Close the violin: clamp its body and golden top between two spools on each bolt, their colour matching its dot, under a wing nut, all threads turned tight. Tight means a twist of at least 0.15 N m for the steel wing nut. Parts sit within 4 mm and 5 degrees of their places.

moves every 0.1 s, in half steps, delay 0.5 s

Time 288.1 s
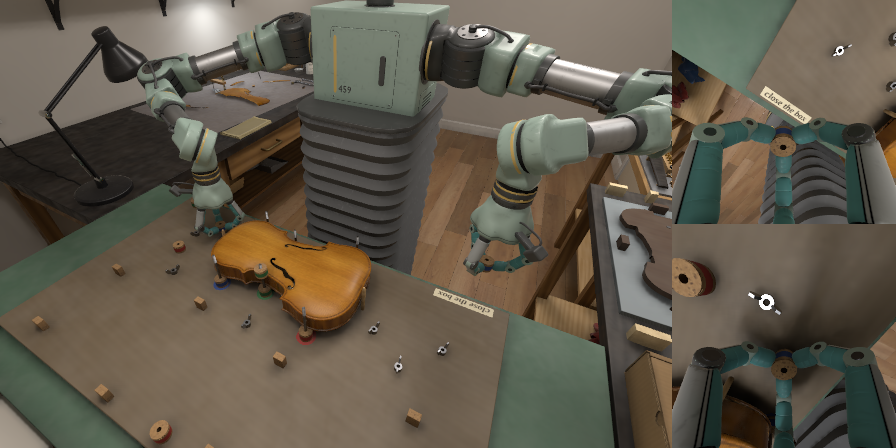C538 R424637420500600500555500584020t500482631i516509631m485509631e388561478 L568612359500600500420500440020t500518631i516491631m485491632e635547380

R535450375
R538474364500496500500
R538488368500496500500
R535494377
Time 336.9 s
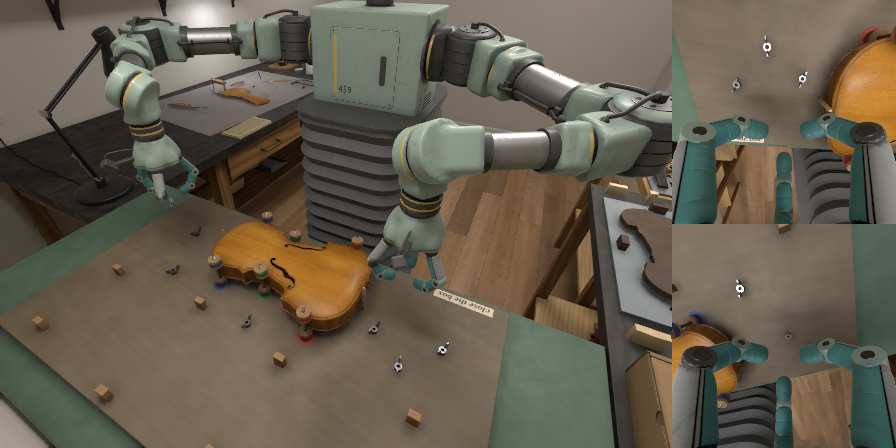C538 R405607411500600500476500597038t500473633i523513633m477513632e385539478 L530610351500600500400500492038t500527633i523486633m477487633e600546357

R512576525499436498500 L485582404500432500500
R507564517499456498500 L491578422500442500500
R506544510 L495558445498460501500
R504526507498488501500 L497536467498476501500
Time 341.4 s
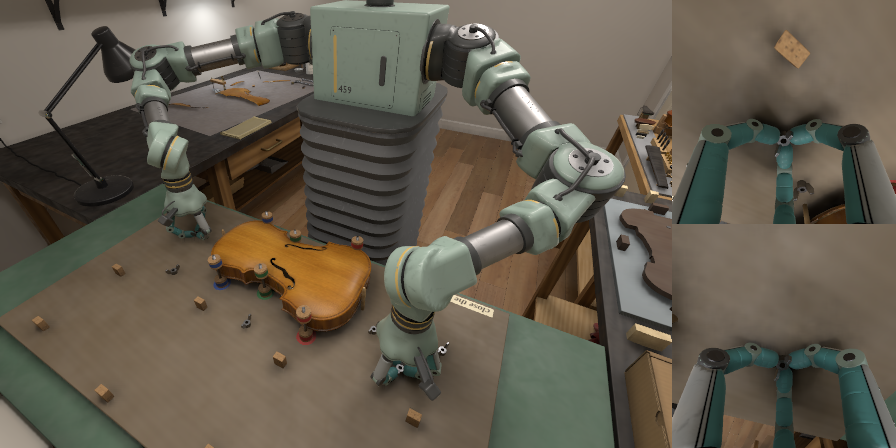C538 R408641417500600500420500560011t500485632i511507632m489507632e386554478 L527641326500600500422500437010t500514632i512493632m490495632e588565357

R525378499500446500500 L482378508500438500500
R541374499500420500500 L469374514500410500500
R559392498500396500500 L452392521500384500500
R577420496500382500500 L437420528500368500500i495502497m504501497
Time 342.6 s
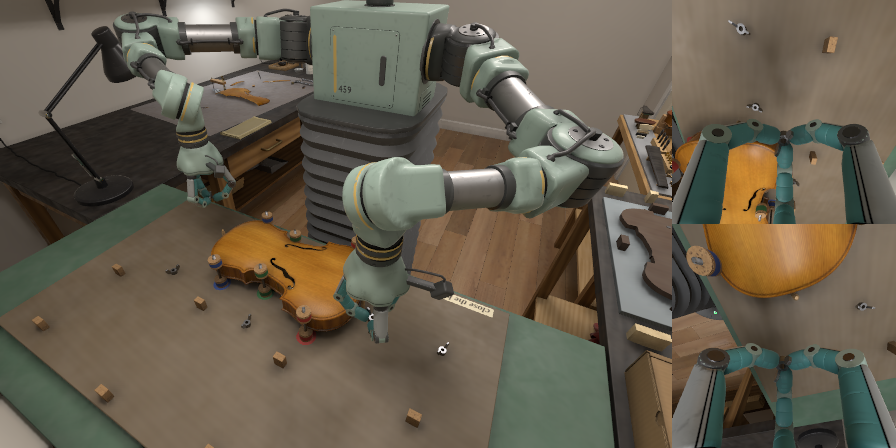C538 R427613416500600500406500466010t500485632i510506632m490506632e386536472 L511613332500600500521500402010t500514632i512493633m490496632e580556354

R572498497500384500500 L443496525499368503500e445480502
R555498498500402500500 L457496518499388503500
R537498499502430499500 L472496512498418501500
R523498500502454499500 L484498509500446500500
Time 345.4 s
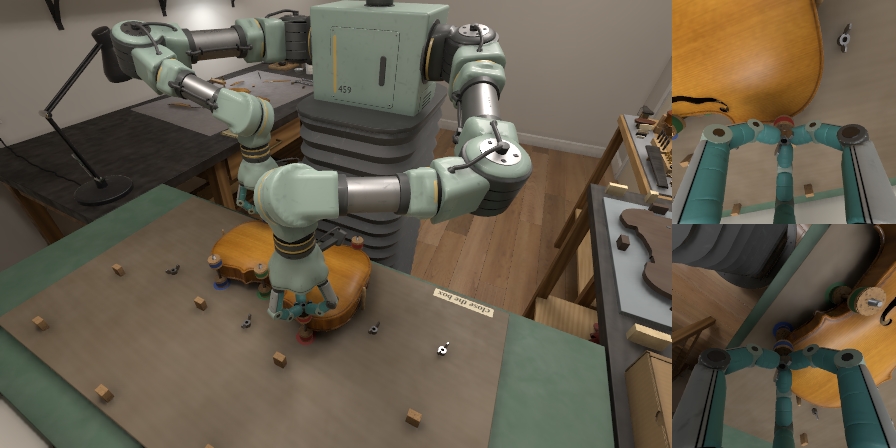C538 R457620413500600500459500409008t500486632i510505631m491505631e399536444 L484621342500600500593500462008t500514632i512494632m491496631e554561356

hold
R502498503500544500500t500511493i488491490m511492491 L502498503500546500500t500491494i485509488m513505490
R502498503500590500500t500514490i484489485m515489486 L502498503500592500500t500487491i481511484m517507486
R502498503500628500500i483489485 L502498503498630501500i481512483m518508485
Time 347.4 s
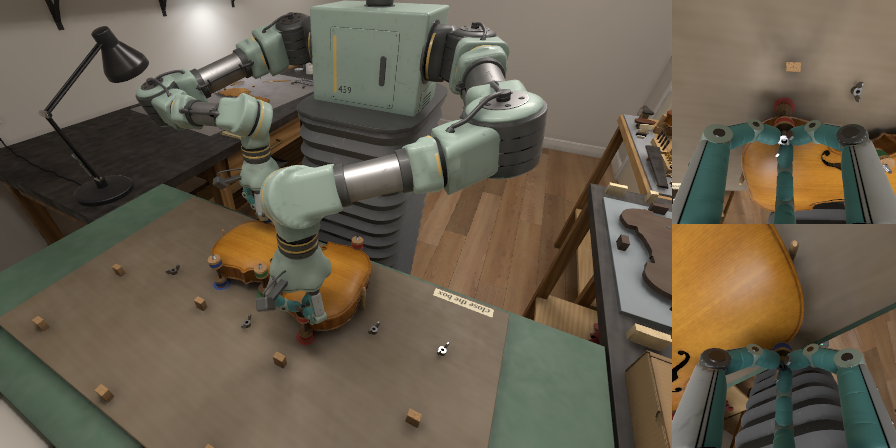C538 R457621414500600500509500600008t500486632i510505632m491506631e398565452 L485621343500600500400500505008t500513632i512494632m491496632e553544354

R500498500500652500500e502502499 L499498498499652498500
R500498500500652500500e502502499 L499498498500652500500
R500498500500644500500t500511492i486491489m512491490e502500499 L500498500500644500500t500490493i485509487m514506489
R499496503500602500500t500504498i495497497m504497497 L499496503500602500500t500496498i494503496m505502497
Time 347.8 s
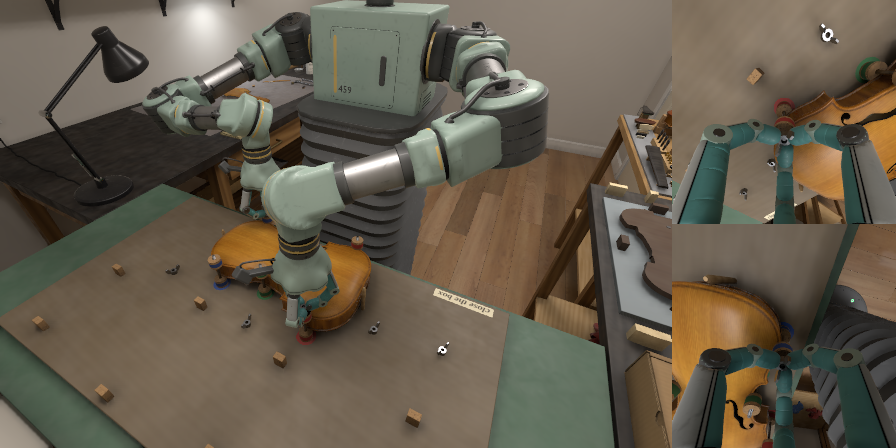C538 R457621414500600500579500562008t500486632i510505632m491506631e400570452 L486621342500600500436500577008t500513632i512494632m491496631e553541354

R498494504500554500500t500499500i501500500m499500500 L499492505500554500500t500501500i501500500m499500500
R498492504500514500500t500498500i502501500m498501500 L499492505500514500500t500502500i502499500m498499500
R499492503500496500500t500496500i503501500m497501500 L499492505500496500500t500504500i503499500m497498500
R499494503500488500500t500496499i503502499m496501499 L499492505500488500500t500504499i503498499m497498499
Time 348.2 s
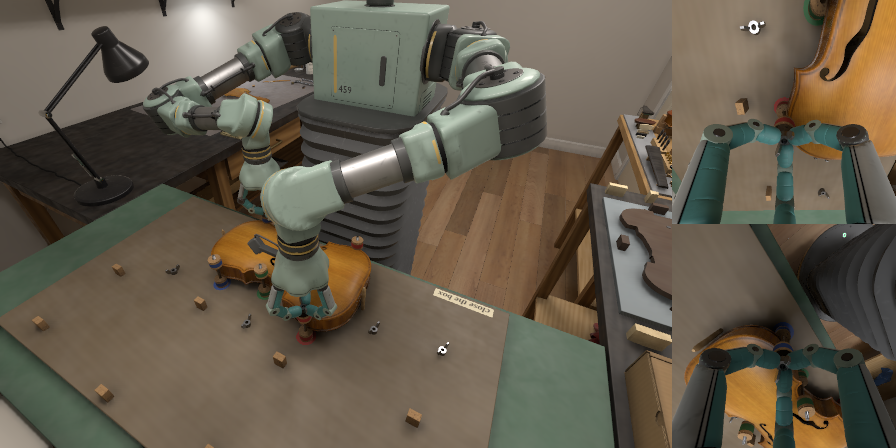C538 R457621413500600500599500485008t500486632i510505632m491506631e400571452 L486621342500600500512500599008t500513632i512494632m491496632e551538354

R499494503500478500500t500489500i512507500m487506500 L500494504500478500500t500513501i510494500m487491500
R499496503500442500500t500491501i513508500m485506500 L500496504500442500500t500515501m486490499
R501496502500400500500t500493501i510506501 L501498502502400499500m491493500
R501496502500366500500i503502500m496502500 L503498501502366499500t500502500i503498500m497497501
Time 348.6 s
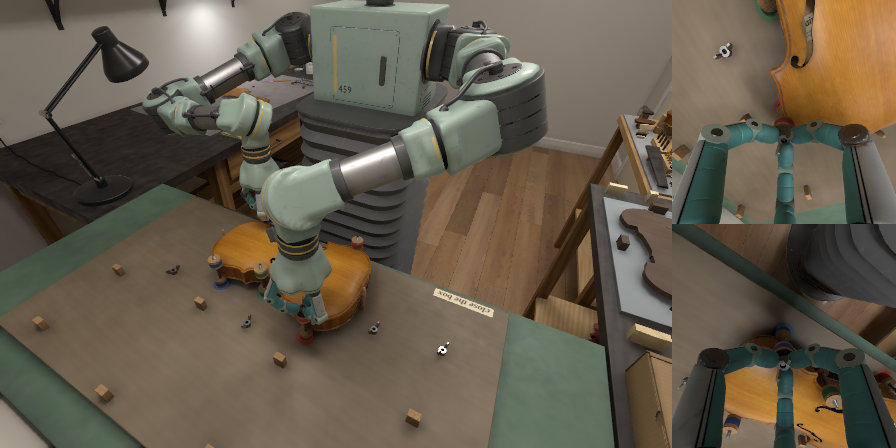C538 R457621413500600500589500454012t500485632i512507632m489508632e400570452 L485621342499600500543500590012t500515632i513493633m489496632e551536354

R504498502500348500500m501500501 L503498501500348500500t500497500e502526499
R502498503500342500500i499499500 L503496501500342500500
R502498503500340500500 L502498503500340500500
R501496502500340500500 L502496503500340500500t500499500
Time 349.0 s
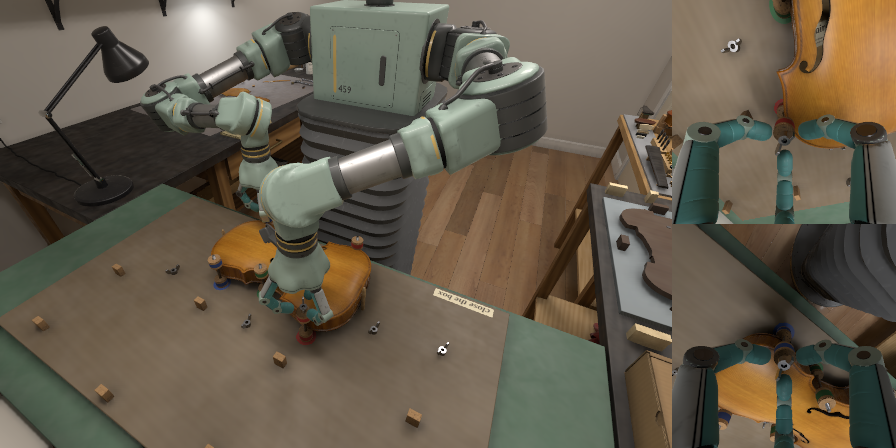C538 R457620413500600500596500471035t500475633i522513632m478513632e399569452 L485620342499600500526500597036t500528633i521488632m478488632e551536354

R501496502500340500500 L501498502500340500500
R501498502500340500500 L501498502500340500500
R501498502500340500500 L503498501500338500500
R501498502500340500500 L502498503498338501500
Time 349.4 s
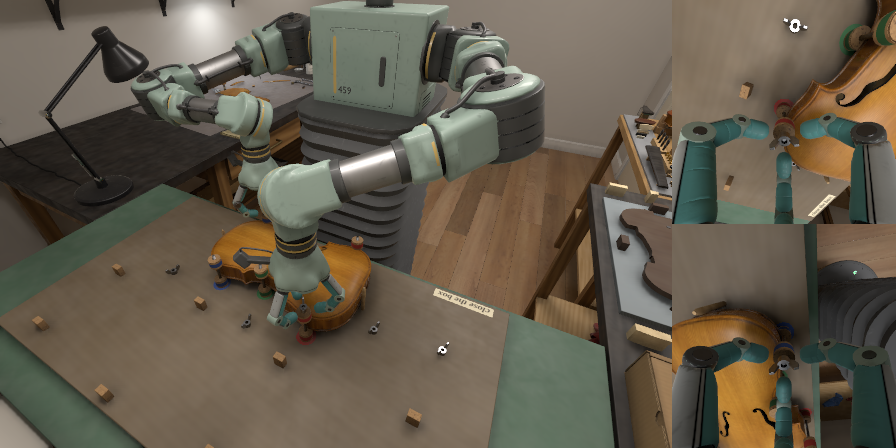C538 R457620413500600500588500548038t500473633i523514632m476514633e398561450 L485620342500600500449500586038t500528633i523487632m477487633e551539354

R501496502500340500500 L502496503498338501500
R503496501500340500500e505444485 L502496503498340501500
R502498503500340500500 L501498502500340500500e505536504
R502498503500340500500 L503498501501340502500
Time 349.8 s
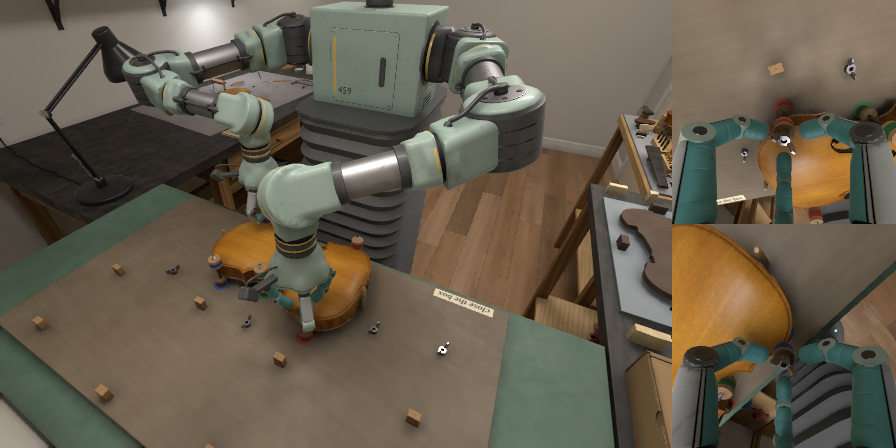C538 R457620413500600500520500598038t500473633i523513632m477513633e397552448 L485620342500600500402500517038t500527633i523487632m477487633e552542354

R501498502500340500500 L503500501501340502500
R501498502500340500500 L503498501500340500500
R501496502500340500500 L501496502500340500500
R501498502500340500500e519444482 L502498503500340500500
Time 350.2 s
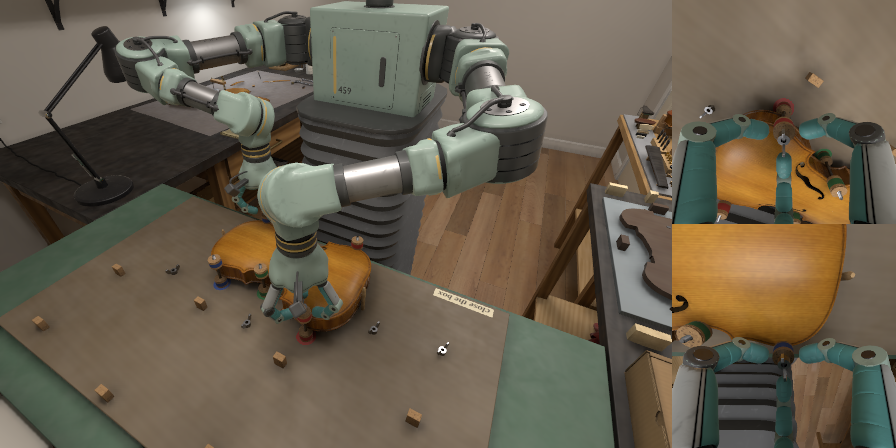C538 R457620413500600500438500579038t500473633i523513632m477513633e398544446 L485620342500600500423500436038t500527633i523487632m477487633e553546354

R501498502500340500500 L500498504500340500500
R501498502500340500500 L502498503500340500500
R501498502500340500500 L501496502500340500500
R501496502500340500500 L501498502500338500500
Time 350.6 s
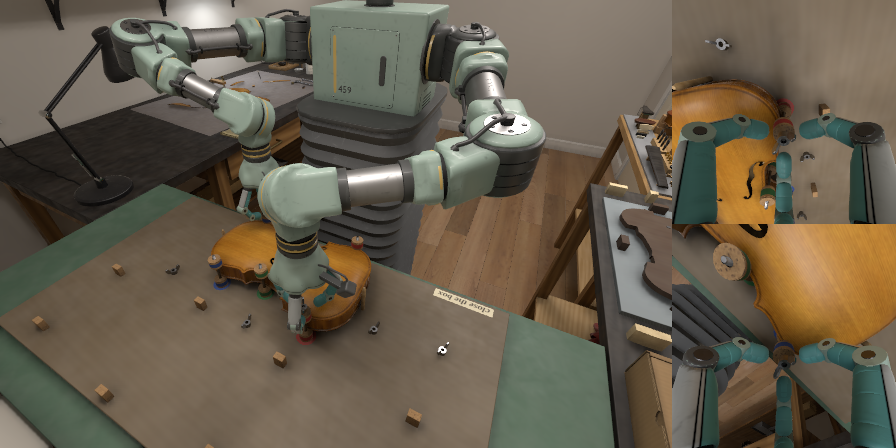C538 R457620413500600500400500504037t500473633i523513632m477513633e400535443 L485620342500600500499500400038t500527633i523487632m477487633e554551354

R501498502500348500500t500504500i497498500m504498500 L501498502500348500500t500496500i496502500m504502500
R501498502500392500500t500505500i496498500m505497500 L501500502500392500500t500495500m505503500
R501500502500444500500i496498500e504498495 L501500502500442500500i496502500
R502500503501484502500t500503500i496498500m505497500e494516501 L501500502498484501500t500496500i496502500m505503500
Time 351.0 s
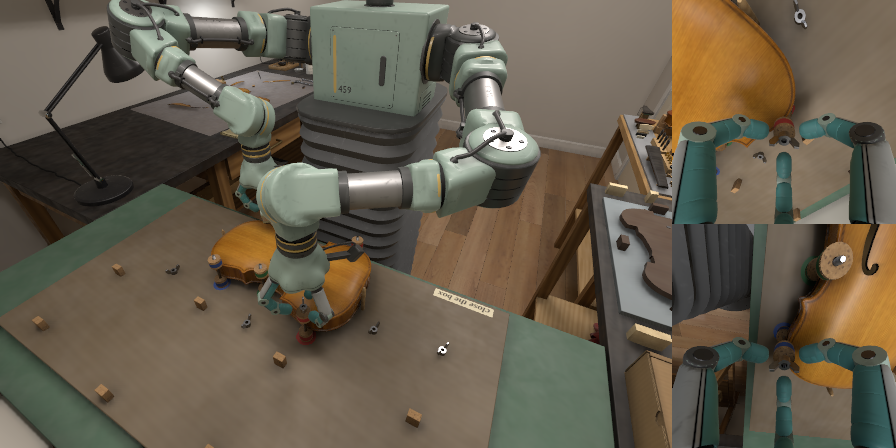C538 R457620413500600500432500426037t500473633i523513632m477513633e403527441 L485620342500600500575500434038t500527633i523487632m477487633e555556355

R501500502500504500500t500503500i496498500m505497500 L501498502500504500500t500497500i496502500m505503500
Rt500503500i496498500m505497500 Lt500497500i496502500m505503500
R501498502500506500500t500504500i496498501m505497500 Lt500497500i496502500m505503500
Rt500504500i496498501m505497500 Lt500496500i496502500m505503500
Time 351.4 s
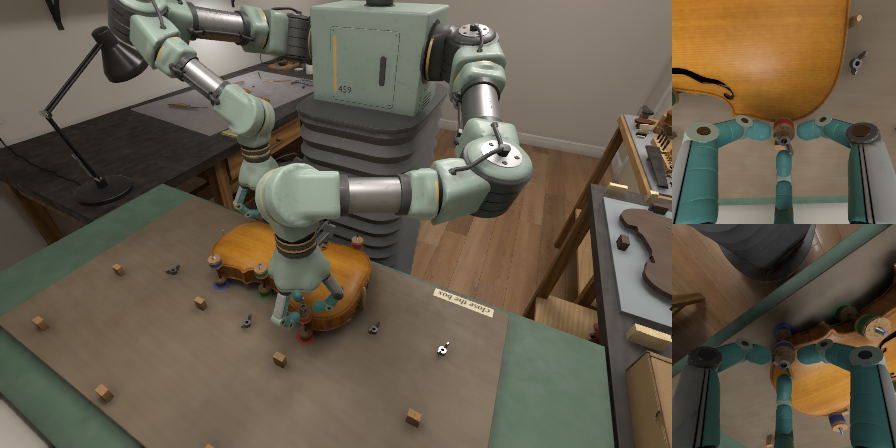C538 R457620413500600500500500400031t500477633i521512632m480512633e406520438 L485621342500600500600500503030t500523633i520488632m480488633e554561356

Rt500499500i496497500m505497500 L502498503t500496500i496503500m505503500
Ri495497499m505497499 Lt500495500i496503500m501501500
Ri495497499m500500499 Lt500495500i496503500m500500499
Rt500501500i499500500m502499499 Lt500495500i495503500
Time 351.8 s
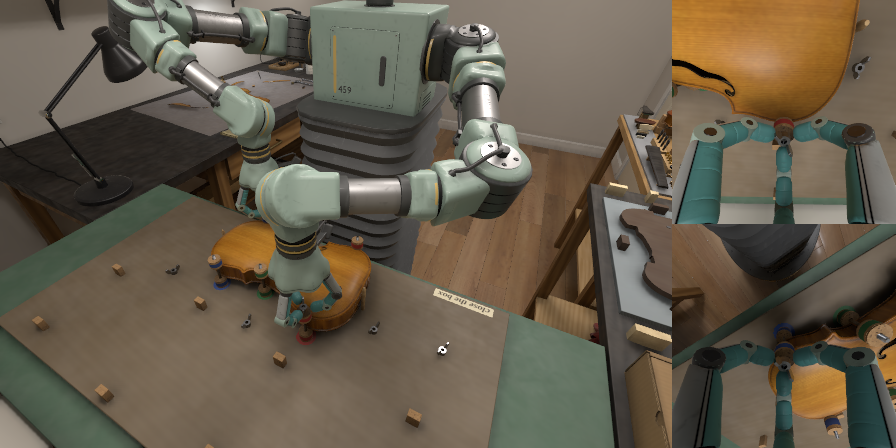C538 R457621413500600500501500400021t500480633i516510632m485508633e405522439 L485621342500600500600500504021t500520633i516491632m485491633e554562356

R502498503500518500500t500508496i492496494m509495493 L504498502498518501500t500501499i495503499
R502498503500562500500t500512493i487493489m515492488 L503498501498564501500i495504499
R502498503500608500500t500512492i485491487m517491486 L503498501500608500500t500498498i498503497m502502498
R504498502500642500500t500510493i485491487m517491486 L503498501500640500500t500490495i491508492m510506493
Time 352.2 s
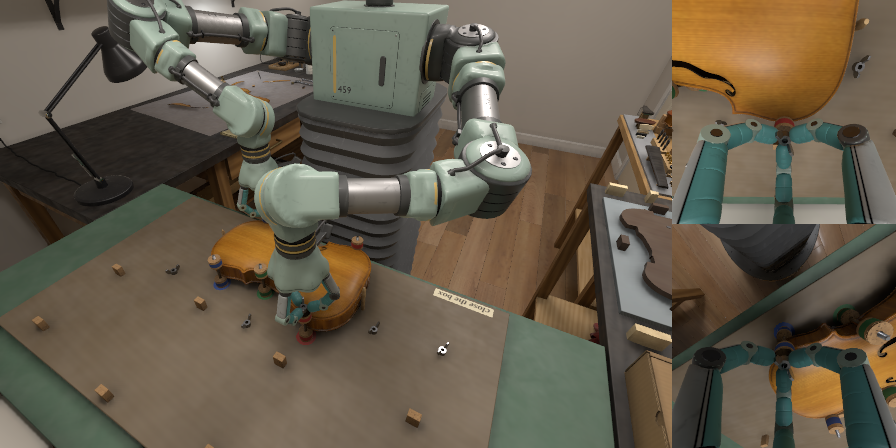C538 R457621413500600500500500400015t500480633i512507633m489506634e405522439 L485621342500600500600500503012t500515633i512492633m489493634e554562356

R505496504500656500500t500510493i483490485m518491484 L504496500500654500500t500485491i485511485m516509487
R505496504500662500500i482490484m519491484 L503496501500660500500t500483489i482513482m518511485
R505496504500662500500 L503496501500662500500i482514482
R505496501500662500500t500510493 L503496501500662500500e492476498
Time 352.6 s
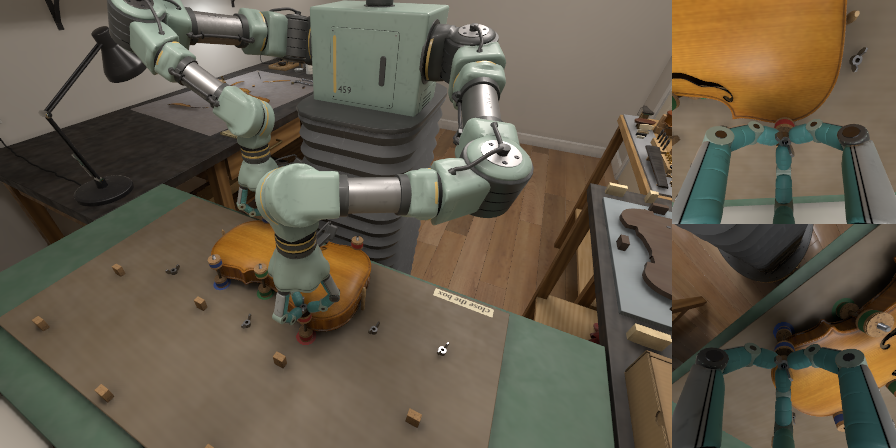C538 R457621413500600500484500401009t500486630i511506632m490504632e405523439 L485621343500600500599500487012t500515633i509492634m488493633e554561356

R505496501500662500500 L503496501500662500500
R505496501500664500500 L503496501500662500500
R504496500500664500500 L503496501500662500500
R504496500500664500500 L503496501500662500500
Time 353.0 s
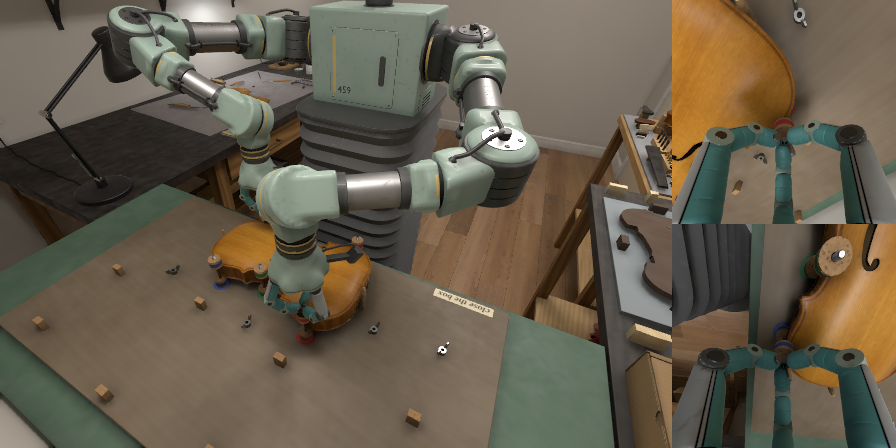C538 R456621413500600500417500444008t500486630i511506632m490504632e401530442 L485621343500600500558500419008t500512632i508492633m490494631e554556355

R503496498500664500500 L501496502500662500500
R502496499500664500500 L501496502500662500500
R502496499498664501500 L501496502500662500500
R502496499498664501500 L501496502500662500500i483516482
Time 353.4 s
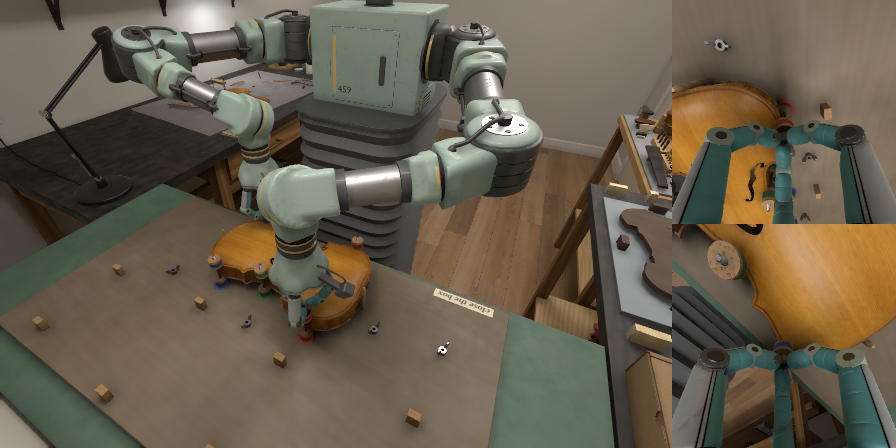C538 R457621414500600500404500527008t500486630i511506632m490504632e399538444 L485621343500600500475500403008t500512633i508492633m490494632e554552354

R499496498498662501500 L501494502500662500500
R499496498500662500500 L501494502500662500500
R497494499500662500500 L501496502500662500500
R498494501500662500500 L501496502500662500500
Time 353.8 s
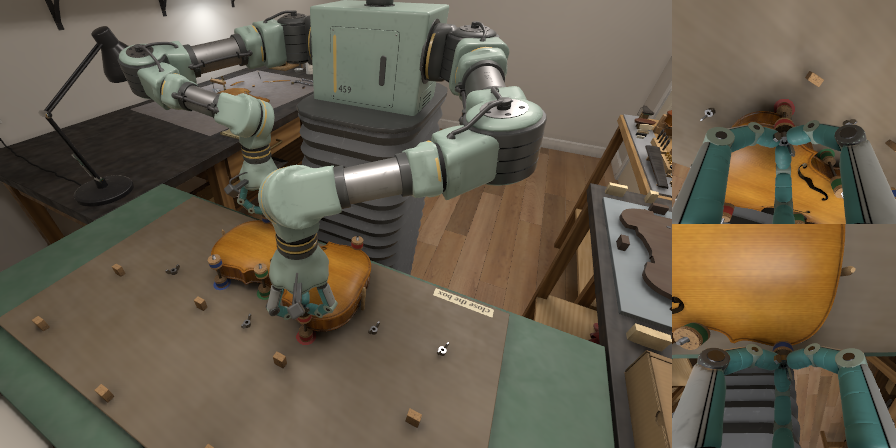C538 R457621414500600500459500591008t500486630i511506632m491504632e398547447 L485621343500600500410500457008t500512633i508492633m490494632e553547354

R498494501498664501500 L499496503500662500500
R498494501498664501500 L499494503499662498500
R498494504498664501500 L499494503497662499500
R498494504500662500500 L501494502498662501500
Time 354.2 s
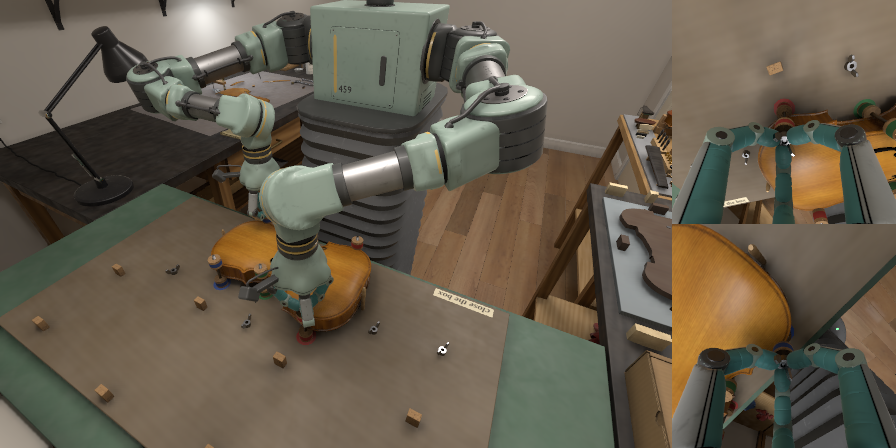C538 R457621413500600500544500590008t500487630i511506632m490504632e398556449 L485621342500600500409500541008t500512633i508492633m490494632e553542354

R499494505500642500500t500506496i488494492m512495491 L502494503500642500500t500490493i489510490m511507491
R499494505500594500500t500501500i498499499m503499499 L502494503500594500500t500498499i498502499m502501499
R500494504500544500500t500499500i501500500m499500500e499506503 L502494503500544500500t500501500i501499500m499499500
R501494506500508500500t500497500i502501500m498501500 L502494503500508500500t500503500i502499500m498499500
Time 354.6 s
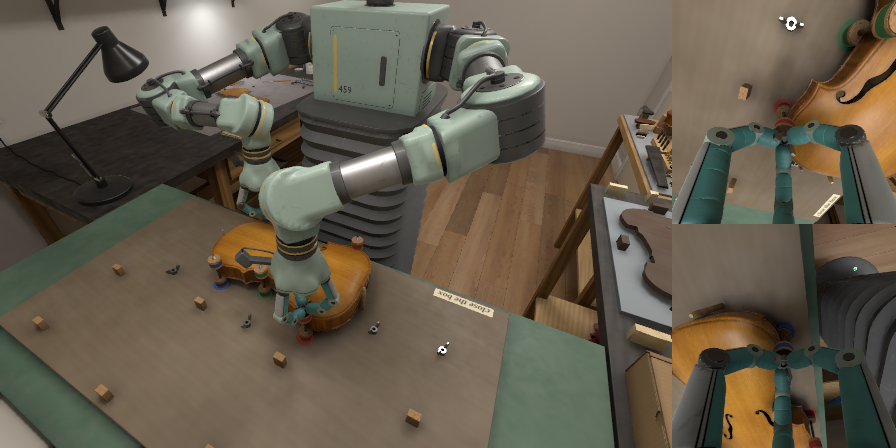C538 R457621413500600500597500524008t500487631i511506632m491504632e399565451 L485621342500600500473500596008t500512633i508492633m490494632e551539354

R501494506500492500500t500496499i503501499m497501499e494480497 L502494503500492500500t500504499i504499499m497498499
R503494505500488500500t500493500i505503499m493504499 L502494503500488500500t500506499i507498499m495497499
R502496503500470500500t500486503i510506500m487509499 L502494503500470500500t500512501i515495499m488494501
R501496502500430500500t500487502m488509499 L502496503500430500500t500510501i516495499m490495501
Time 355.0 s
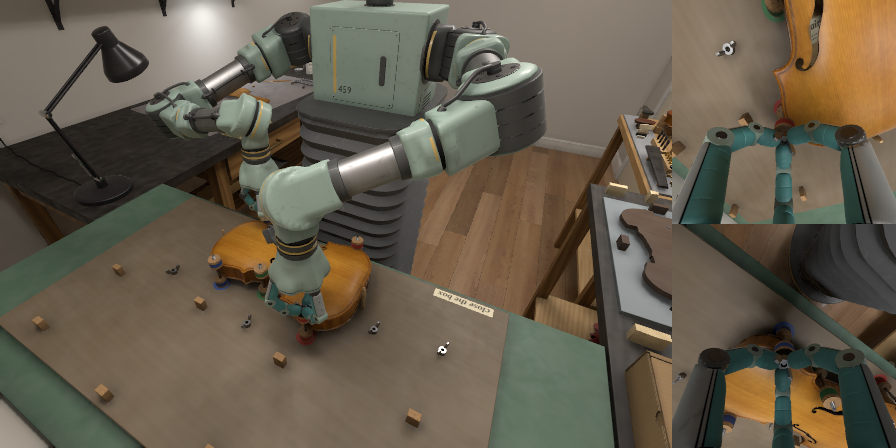C538 R457621413500600500590500456009t500486631i512507633m490504633e401573453 L485621342500600500541500591009t500513633i508491634m490494632e550536354

R500496500500388500500t500494501m493506500 L501498502500388500500t500506500i513497499
R501498502500358500500t500501500m498502501 L501498502500358500500i504500500e502524499
R501498502500346500500m501500501 L501498502500346500500i499501500
R501498502500342500500 L503498501500340500500i497501501
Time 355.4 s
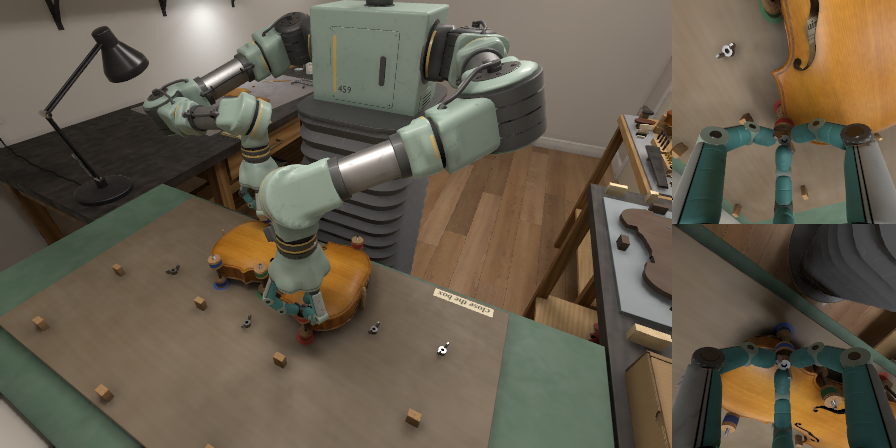C538 R457620413500600500590500457020t500481631i515509632m485506632e400571453 L485620342500600500539500592019t500518633i513489633m486491631e550536354

R501496502500340500500 L503498501500340500500
R501496502500340500500 L504498502500340500500
R502498503500340500500 L501498502500340500500
R502498503500340500500 L502496503500340500500
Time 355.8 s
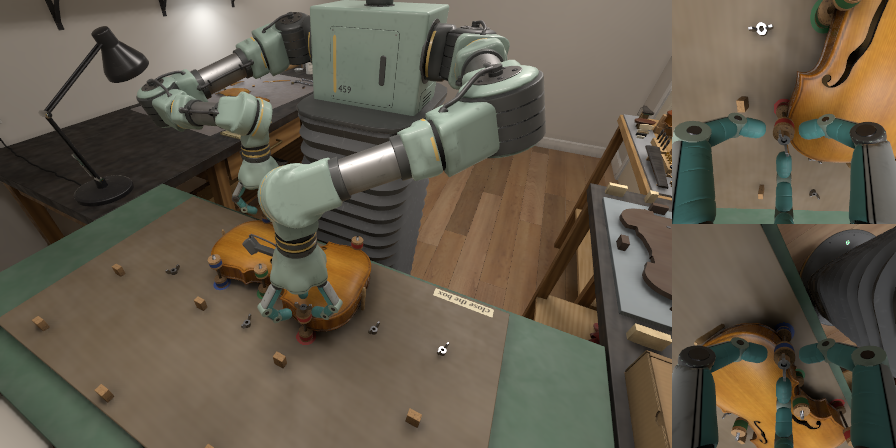C538 R457620413500600500599500514038t500472633i523513632m476514632e399566451 L485620342500600500483500599039t500526633i526486632m477487633e551537354

R501498502500340500500 L501498502500338500500
R501496502500340500500 L502498503500338500500
R503496501500340500500 L501498502500340500500e501532502
R503496501500342500500 L501498502498342501500
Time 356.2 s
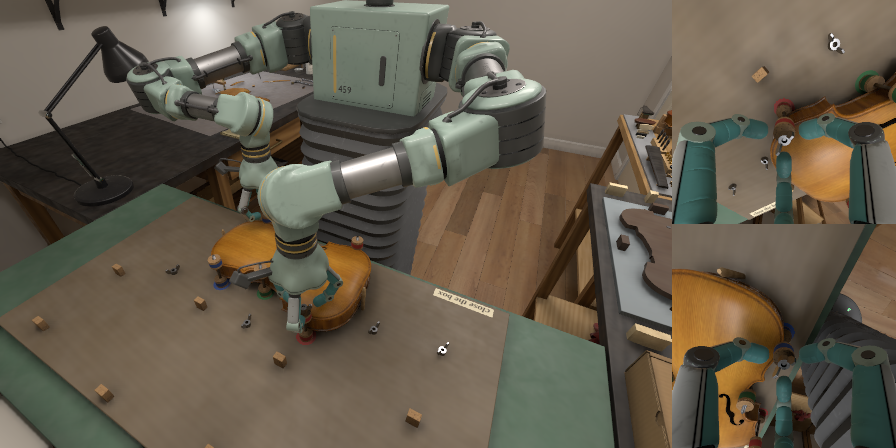C538 R457620413500600500554500584037t500474633i523513632m477513633e397557449 L485620342500600500414500551037t500526633i524486633m477487633e552541354

R501498502500344500500 L501496502500344500500
R501498502500344500500 L502496503500344500500
R501498502500342500500 L502496503500342500500
R502498503500342500500 L502498503500340500500
